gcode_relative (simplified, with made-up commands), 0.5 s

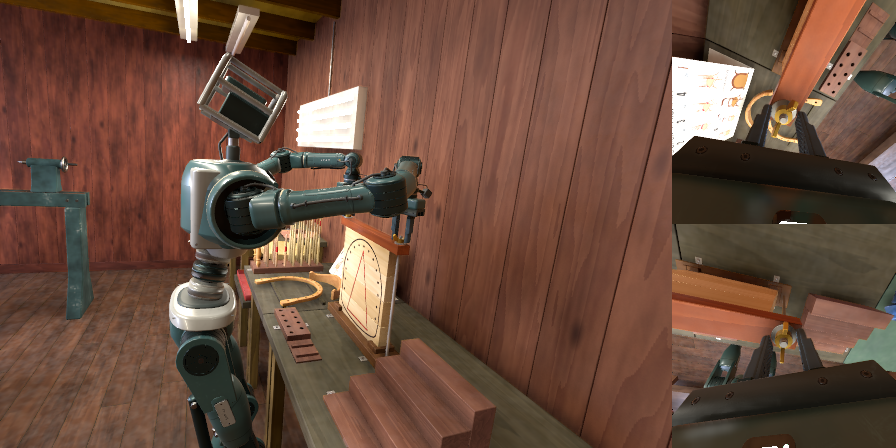R 510 -133 421, 0 0 -100, 44 -90 0, 34. L 503 276 420, -1 1 -100, -98 -22 0, 34. Base. Camera -50 -1058 653, 35 92 -19, 94 -34 8

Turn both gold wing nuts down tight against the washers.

T1 G91 G1 X0.0 Y0.1 Z-0.4 A0.0 B0.0 C0.0 S0.0
T2 G91 G1 X0.1 Y0.0 Z0.6 A0.0 B0.0 C0.0 S0.4
